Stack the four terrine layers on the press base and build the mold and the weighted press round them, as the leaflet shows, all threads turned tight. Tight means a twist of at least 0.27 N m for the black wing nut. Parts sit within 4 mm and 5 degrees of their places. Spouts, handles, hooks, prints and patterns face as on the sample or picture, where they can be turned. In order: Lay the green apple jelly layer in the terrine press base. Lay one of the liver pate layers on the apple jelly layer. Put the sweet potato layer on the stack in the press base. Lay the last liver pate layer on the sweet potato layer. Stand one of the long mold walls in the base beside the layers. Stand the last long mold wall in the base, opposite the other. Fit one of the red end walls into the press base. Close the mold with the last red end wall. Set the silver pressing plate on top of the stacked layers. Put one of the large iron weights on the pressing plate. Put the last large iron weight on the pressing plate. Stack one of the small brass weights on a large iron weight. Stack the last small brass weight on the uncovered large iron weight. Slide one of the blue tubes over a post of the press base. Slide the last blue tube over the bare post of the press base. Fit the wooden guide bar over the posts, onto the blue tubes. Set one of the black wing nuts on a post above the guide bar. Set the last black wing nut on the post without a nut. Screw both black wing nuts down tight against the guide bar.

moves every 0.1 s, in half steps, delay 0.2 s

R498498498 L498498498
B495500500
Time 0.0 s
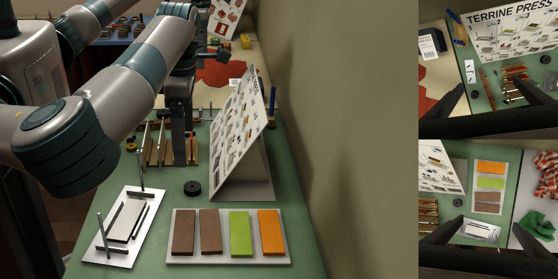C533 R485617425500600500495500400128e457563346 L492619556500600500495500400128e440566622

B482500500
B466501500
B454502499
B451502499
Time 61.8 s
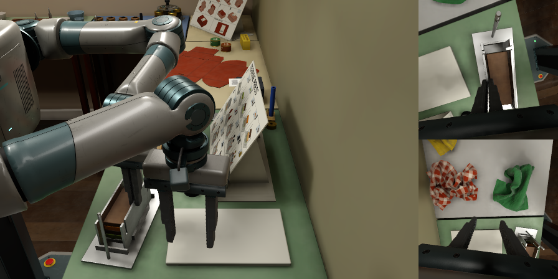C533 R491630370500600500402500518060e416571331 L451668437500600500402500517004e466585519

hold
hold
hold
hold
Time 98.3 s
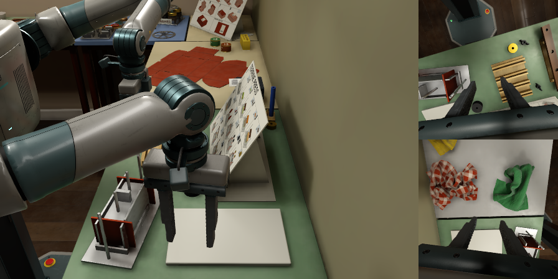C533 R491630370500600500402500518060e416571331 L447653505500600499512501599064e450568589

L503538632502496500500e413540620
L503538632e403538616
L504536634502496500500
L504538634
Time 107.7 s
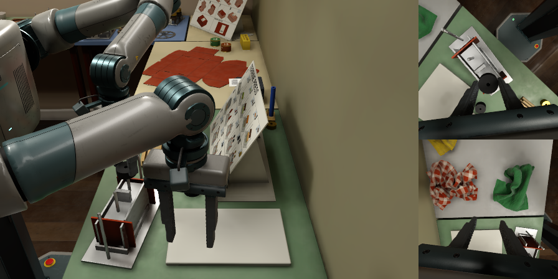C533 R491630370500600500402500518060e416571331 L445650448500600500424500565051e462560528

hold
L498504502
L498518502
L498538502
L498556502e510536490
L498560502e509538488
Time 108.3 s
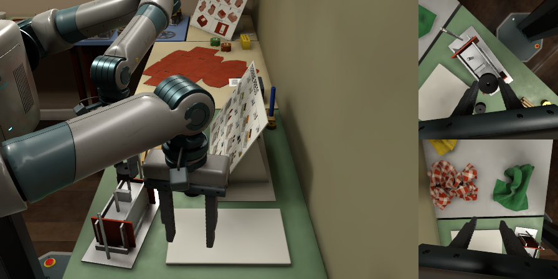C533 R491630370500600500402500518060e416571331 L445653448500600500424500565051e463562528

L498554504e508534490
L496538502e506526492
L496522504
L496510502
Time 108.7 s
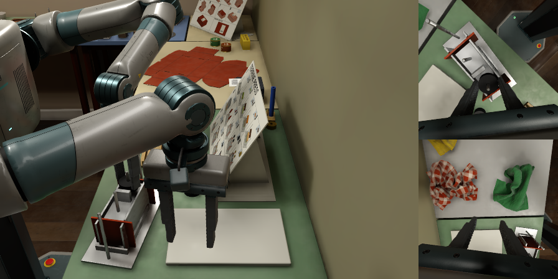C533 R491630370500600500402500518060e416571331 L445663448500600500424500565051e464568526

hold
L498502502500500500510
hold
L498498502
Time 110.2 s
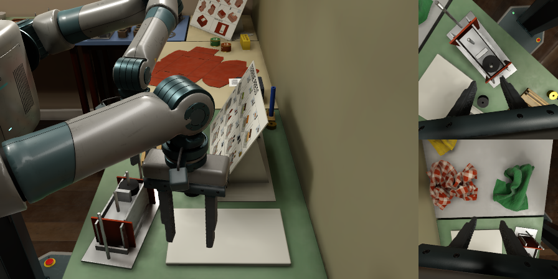C533 R491630370500600500402500518060e416571331 L460653457500600500427500568065e464564539

L594564558500508498500
L586582552500508498500e509560532
L574598545500506498500
L558606536500506498500
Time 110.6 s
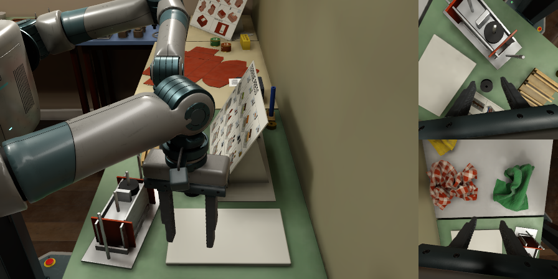C533 R491630370500600500402500518060e416571331 L477661467499600500431499572065e465573548

L535596525
L517574513
L504542506
hold
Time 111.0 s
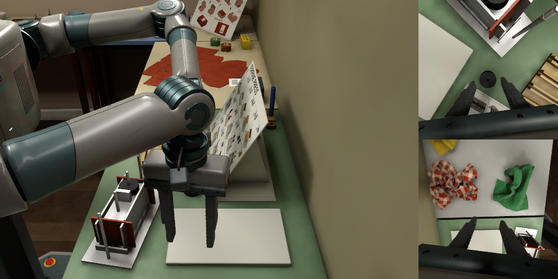C533 R491630370500600500402500518060e416572331 L485678471499600500433499574065e466584550

hold
hold
hold
L498514502
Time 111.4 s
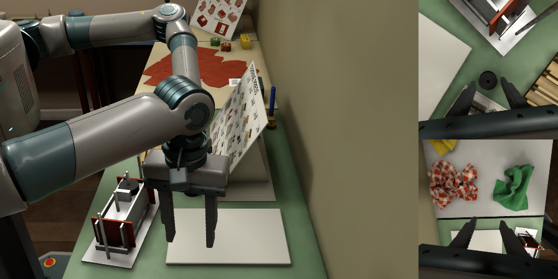C533 R491630370500600500402500518060e416572331 L485680472500600500433500574065e467585550

L498528502e502514492
L498530502e504520488
L498520500e502510492
Le502510494
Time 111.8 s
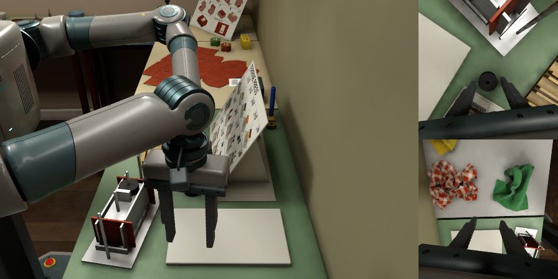C533 R491630370500600500402500518060e416572331 L485684472500600500433500574065e467587549

hold
hold
hold
L498498504500500500477
hold
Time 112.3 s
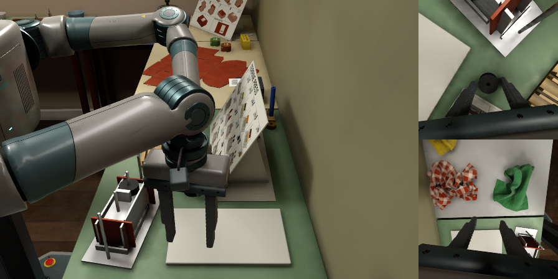C533 R491630370500600500402500518060e416571331 L485685471500600500433500574065e467588549

L498498502
hold
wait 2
L498478502
L494454498
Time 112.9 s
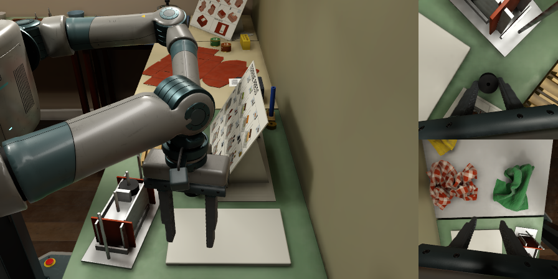C533 R491630370500600500402500518060e416571331 L485685471500600500433500574051e467588549

L477426481500498500500
L456408460500496500500e497444474
L436404443500494500500e496438456
L427406431500494500500e496438444
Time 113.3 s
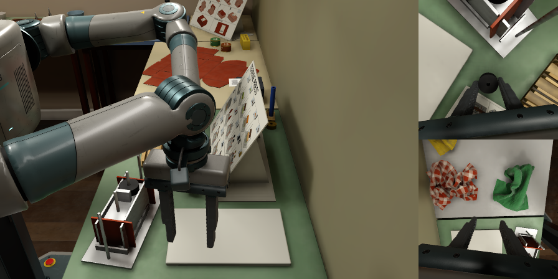C533 R491630370500600500402500518060e416571331 L481673467500600500432500573051e466582548

L421410427500494500500
L421414427500492500500
L417420423500492500500
L415428421500492500500
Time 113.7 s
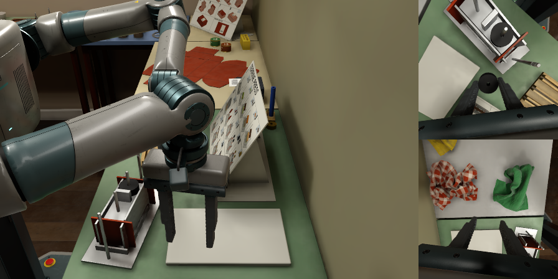C533 R491630370500600500402500518060e416571331 L468658455500600500428500570051e465571538

L411436418500494500500e482456415
L408442414498494500500e478456411
L408448414498494500500
L411454418498492500500
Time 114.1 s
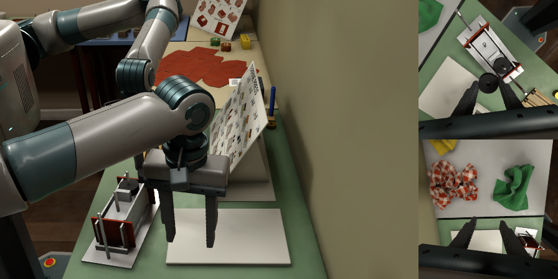C533 R491630370500600500402500518060e416572331 L453648440500600500426500567051e463562524

L429476437
L452496458500496500500
L475506481
L490504494
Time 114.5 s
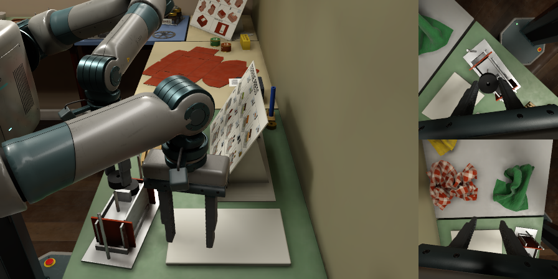C533 R491630370500600500402500518060e416571331 L443644430501600500424500565051e459558511

hold
hold
hold
L496500500
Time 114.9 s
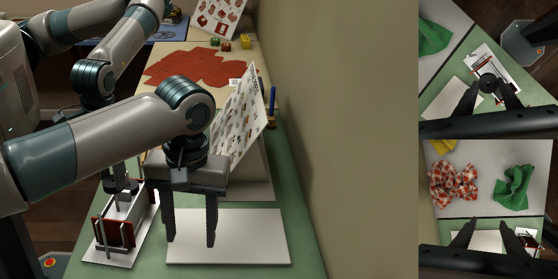C533 R491630370500600500402500518060e416571331 L442645429500600500423500564051e459559510

L496506500
L498518502
L498524502
L498520504
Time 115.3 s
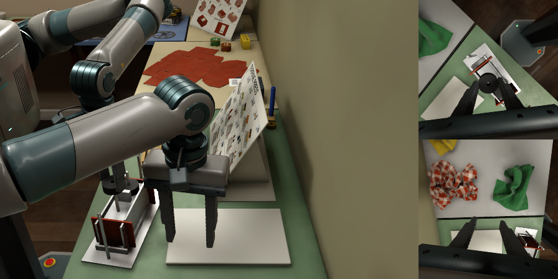C533 R491630370500600500402500518060e416571331 L441647428500600500423500564051e459560509

hold
hold
hold
L498510502
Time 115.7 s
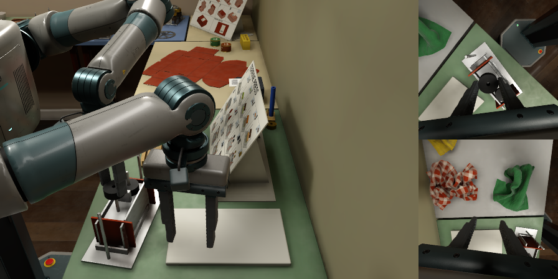C533 R491630370500600500402500518060e416571331 L441650429500600500423500564051e459562509

L498526502e504518494
L498550502e508532492
L498562502e507538488
L498560502e508538490
L496546502e506532492
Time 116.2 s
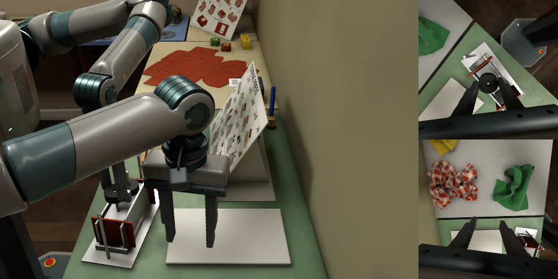C533 R491630370500600500402500518060e416571331 L442655429500600501423500564051e460566508

L496528502e504522494
L496514502e502512496
L498506502e502508498
L498502502500502500510e502506500
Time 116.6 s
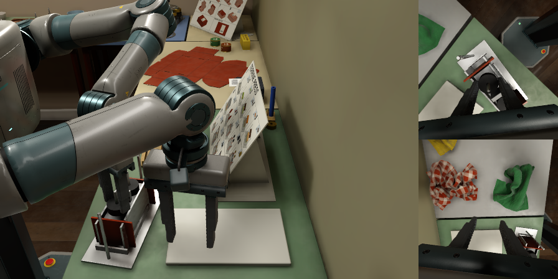C533 R491630370500600500402500518060e416571331 L441664428500600500423500564051e461570507

L498500502e502506502
Le500504498
hold
hold
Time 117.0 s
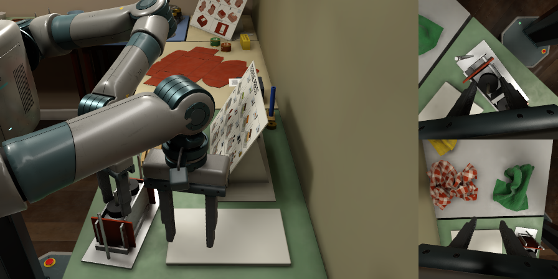C533 R491630370500600500402500518060e416571331 L441665428500600500424500565061e461570506

hold
L496476504
L494450506
L489414516
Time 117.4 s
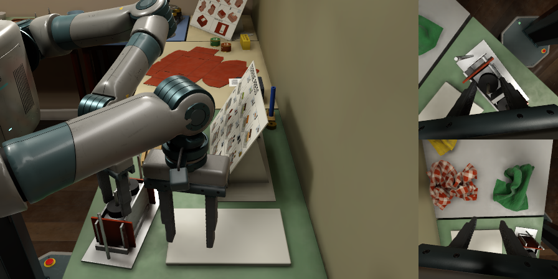C533 R491630370500600500402500518060e416571331 L441664428500600501424500565061e461570506

L479396533e492436538
L465416562e494438556
L448456586e499454564
L436504603
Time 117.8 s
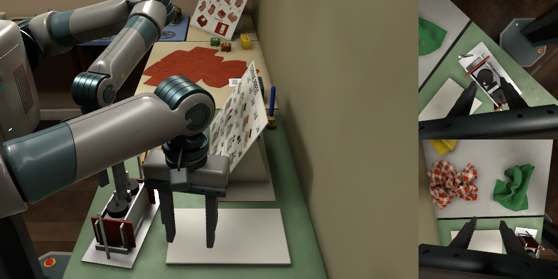C533 R491630370500600500402500518060e416571331 L439649433500600500424500565061e460560512

L432536609
L433552611
L434556605
L444548588
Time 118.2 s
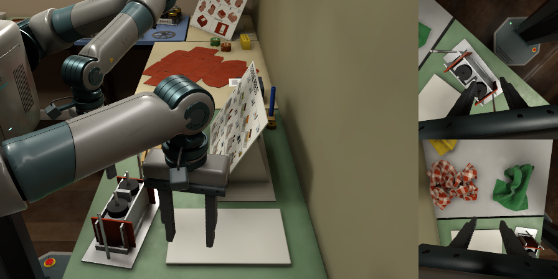C533 R491630370500600500402500518060e416571331 L428652451501600500424501565061e461558524

L457536568500500502500
L474520539
L487508519
hold
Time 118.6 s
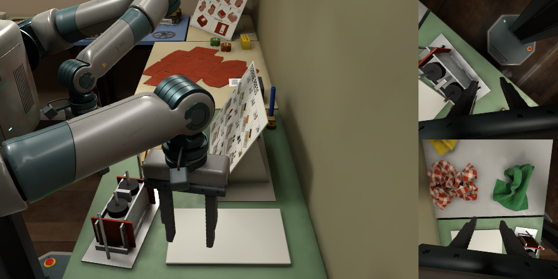C533 R491630370500600500402500518060e416571331 L420660464500600500424500565061e463561530

hold
L498498502
Le498494500
R498492502 L498492502
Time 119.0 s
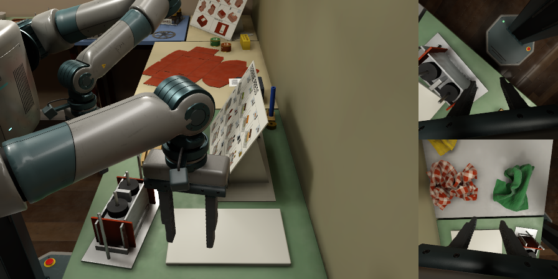C533 R491630370500600500402500518060e416571331 L420660464500600500424500565061e463561530

R498482502e506482504 L498482502e498482500
R498468502e504468504 L498470502e500472502
R498454504e506456504 L498456502e502460502
R496444504e506450504 L498446502e500452502
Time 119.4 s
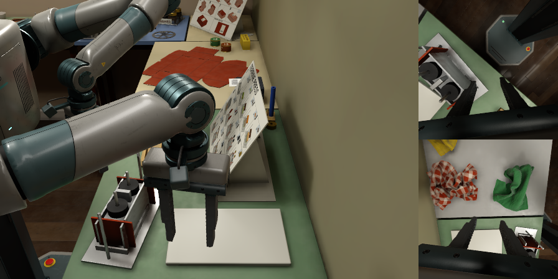C533 R492627370500600500402500518060e416569331 L420657464500600500424500565061e462558530

R496436502e506446504 L498438502e500446504
R496432502e506442506 L498434502e498442504
R498440502e506446504 L498442502e500448504
R498444502e506448504 L498446502e500450502
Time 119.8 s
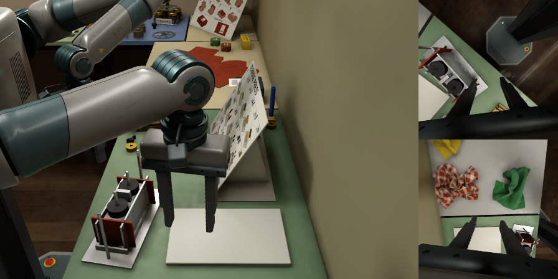C533 R491617370500600500402500518060e416560331 L420648464500600500424500565061e462548530

R498448502e506450504 L498448502e502452502
R498444502e506448504 L498446502e502450502
R498442502e506446504 L498444502e502450502
R496442504e506446504 L496444502e502448502
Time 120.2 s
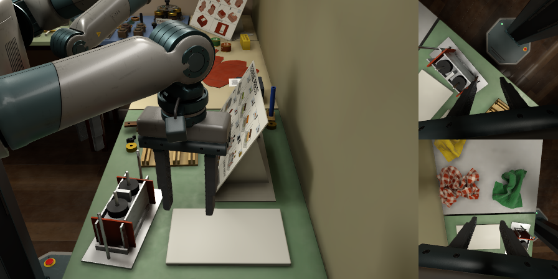C533 R491608370500600500402500518060e416550331 L420638464500600500424500565061e462539530

R496442504e506446504 L496444502e502448502
R496440504e506446504 L498442502e500446502
R498442502e506446504 L498442502e500448502
R498444502e506448504 L498444502e500450502
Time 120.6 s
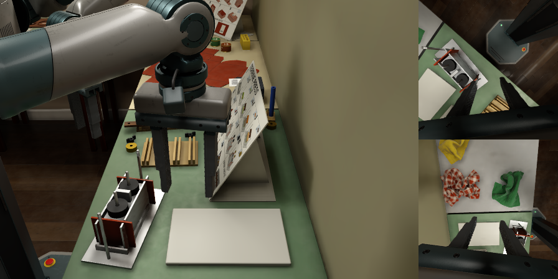C533 R491597370500600500402500518060e416541331 L420627464500600500424500565061e462529530

R498448502e506450504 L498448502e502454502
R498446502e506450504 L498448502e502452502
R498446502e506448504 L498448502e502452502
R496444502e506448504 L498446502e500450502
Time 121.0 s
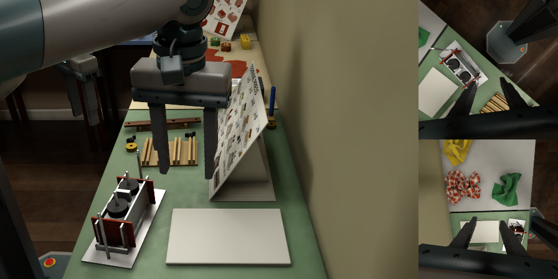C533 R491589370500600500402500518060e416532331 L420619464500600500424500565061e462520530

R496448504e506450504 L496450504e502454502
R496458504e506454502 L496458504e504458498
R498470502e508466504 L496472504
R498484502 L498486502
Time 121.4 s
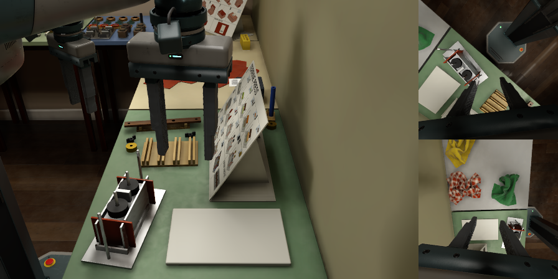C533 R491581370500600500402500518060e416523331 L420611464500600500424500565061e462512530

hold
hold
L498496502
hold
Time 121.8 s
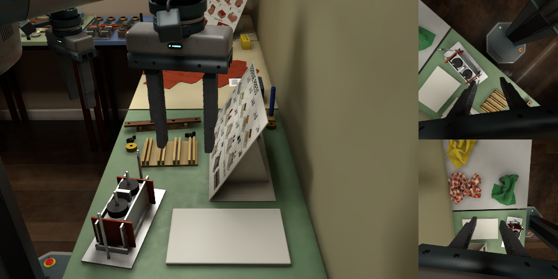C533 R492579370500600500402500518060e416521331 L420610464500600500424500565061e462510529

hold
L499512516500506500490
L501530532500514500500
L506556556500528500500
L509572572500536500500
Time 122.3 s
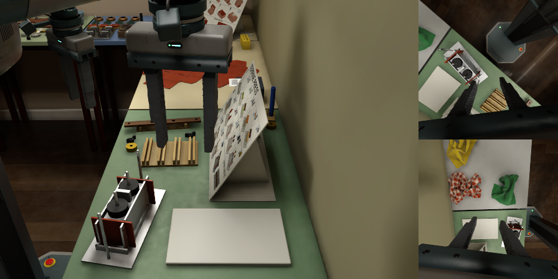C533 R491579370500600500402500518060e416521331 L420611466500600500426500567051e463511531

L510586586500542500500
L510590588500546500500
L510592590500546500500
L510590588500546498500e503562576
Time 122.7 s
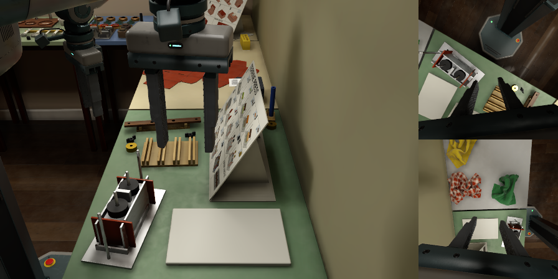C533 R492579370500600500402500518060e416521331 L422625478499600500444500583051e466522542

L510590588500546498500e499558580
L510590588500546498500e493562580
Re506502504 L510592590500546500500e484586603
L510592590500546500500e469612623
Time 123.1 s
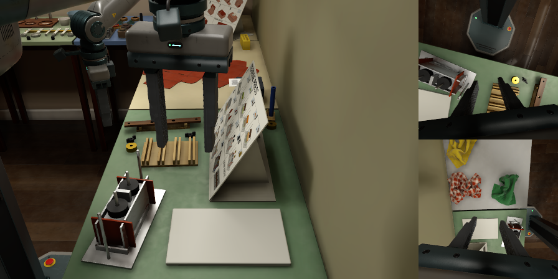C533 R491579370500600500402500518060e416521331 L424641493500600500469500595051e466534555

L510592590500546500500e452628642
L510592590500546498500e438624641
L512592590500546498500e424612637
L512592590500546498500e415598626
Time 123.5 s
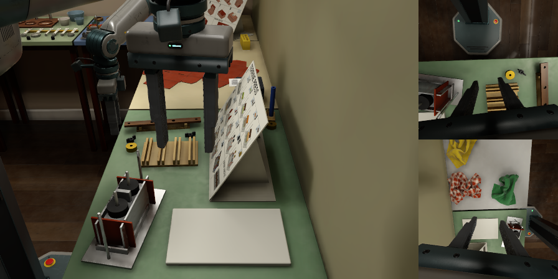C533 R492579370500600500402500518060e416521331 L426657508499600500495500600051e459554578

L510588586500546498500e414580610
L509584580500542498500e426558587
L506572560500532498500e450538554
L503558536e473526525
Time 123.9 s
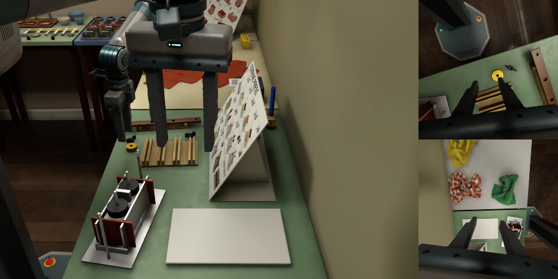C533 R491579370500600500402500518060e416521331 L429673523500600500522500597051e445569597

L501534516500508500500e490514506
hold
hold
hold
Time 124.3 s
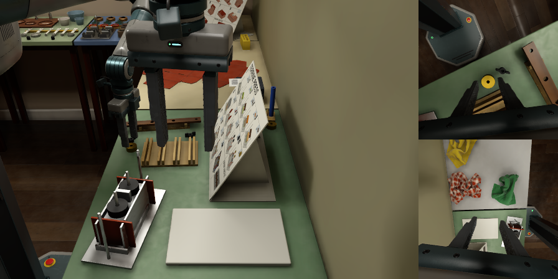C533 R492579370500600500402500518060e416521331 L429681527500600500530500595051e441572600

hold
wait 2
L498500498
hold
hold
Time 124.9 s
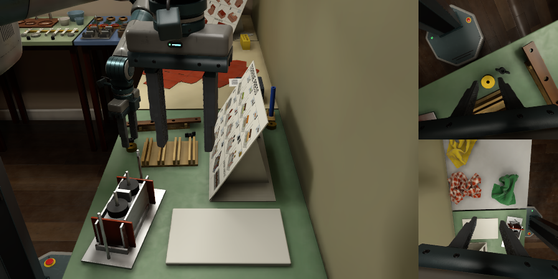C533 R491579370500600500402500518060e416521331 L429681527500600500530500595051e441572600

L498498500
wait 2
L498520502
L500538502
L498540502e492530494
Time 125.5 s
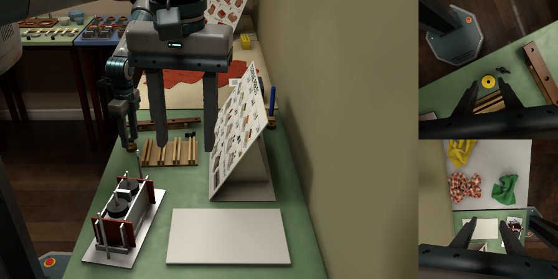C533 R491579370500600500402500518060e416521331 L429683527500600500530500595051e441573600

L500526502500500498500e488526502
Le484522509
L498504502
hold
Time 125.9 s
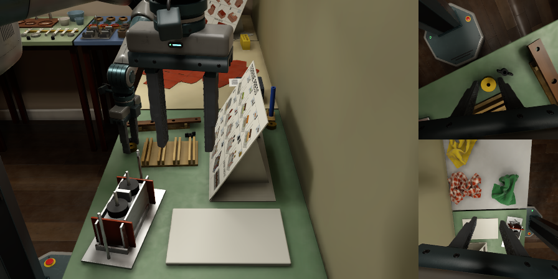C533 R492579370500600500402500518060e416521331 L430687527500600500530500595051e439577600

hold
hold
L498498500500500500479
hold
hold
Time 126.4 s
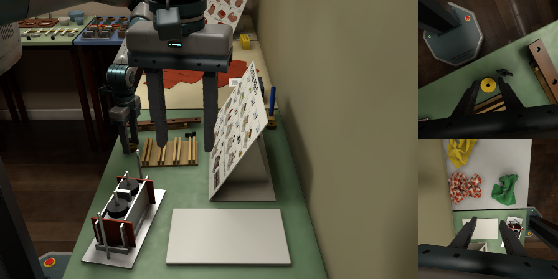C533 R491579370500600500402500518060e416521331 L430687527500600500530500595049e439578600

hold
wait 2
L498476500500500500504
L498454494500498500500
L497440466500488500500
